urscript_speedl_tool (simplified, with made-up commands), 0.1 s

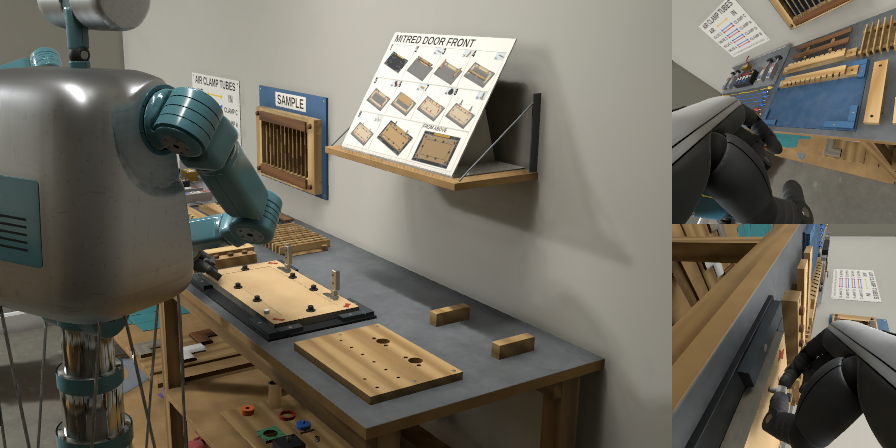R -279 639 1963, 68 66 31, -34 -9 94, 1, tips 18 34 106, 19 56 108, 6 44 66. L -617 340 2057, 0 100 0, -17 0 -99, 21, tips 16 -22 106, 17 -72 108, 7 -44 74. Base. Camera 656, 0 25 97, 100 0 0

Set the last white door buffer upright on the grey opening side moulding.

right: speedl(in_tool([0.007, 0.003, 0.004, 0.00, 0.00, 0.00]), a=5)
right: rq_move(255)
right: set_thumb([0.000, 0.000, 0.000])
right: set_index([0.000, 0.000, 0.000])
right: set_middle([0.000, 0.000, 0.000])
left: speedl(in_tool([0.000, 0.000, 0.000, 0.00, 0.00, 0.00]), a=5)
left: rq_move(200)
left: set_thumb([0.000, 0.000, 0.000])
left: set_index([0.000, 0.000, 0.000])
left: set_middle([0.000, 0.000, 0.000])
set_base([0.000, 0.000, 0.00])
